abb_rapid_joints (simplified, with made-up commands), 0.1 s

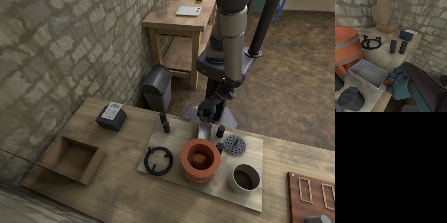R joints -20 38 20 141 71 -54 33, 381 101 867, 40 24 -89, 48 -88 -2, 5, tips 17 38 124, 23 60 124, 2 57 121, -10 40 66, -21 39 60. Torso joints 698. Camera 832 246 1600, -44 -39 -81, -55 83 -10
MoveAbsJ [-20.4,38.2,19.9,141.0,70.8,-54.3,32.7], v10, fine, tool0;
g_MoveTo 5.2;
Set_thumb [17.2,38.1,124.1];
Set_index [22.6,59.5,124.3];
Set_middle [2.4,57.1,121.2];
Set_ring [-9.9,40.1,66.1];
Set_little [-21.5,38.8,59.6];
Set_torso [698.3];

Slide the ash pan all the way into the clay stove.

MoveAbsJ [-20.1,38.0,19.7,141.0,70.2,-54.0,32.4], v20, fine, tool0;
g_MoveTo 0.0;
Set_thumb [20.6,72.8,105.3];
Set_index [20.5,42.7,117.5];
Set_middle [5.2,44.2,114.4];
Set_ring [-9.9,40.2,66.2];
Set_little [-21.3,38.9,59.7];
